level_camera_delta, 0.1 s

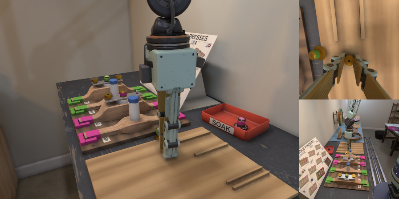R 35 304 454, 0 100 0, 22 0 -98, 25. Camera 329, -1 37 93, 100 3 0

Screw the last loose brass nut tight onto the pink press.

R499472502500489499491
